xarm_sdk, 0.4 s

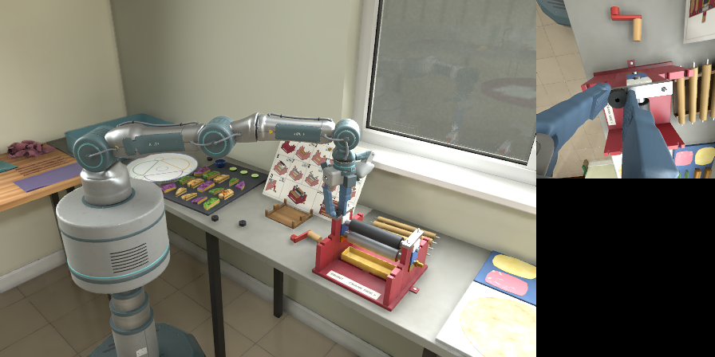R -498 -583 188, -1 -1 -100, -13 -99 1, 25. Base. Camera -1338 200 838, 77 -47 -43, -53 -85 0
arm.set_servo_cartesian([-497.6, -582.7, 188.5, 179.7, 0.3, -7.7])
arm.set_gripper_position(232)
base.move(0.0, 0.0, 0.0)

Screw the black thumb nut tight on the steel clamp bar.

arm.set_servo_cartesian([-496.3, -582.8, 189.4, 179.8, 0.2, -13.7])
arm.set_gripper_position(139)
base.move(0.0, -0.1, 0.0)
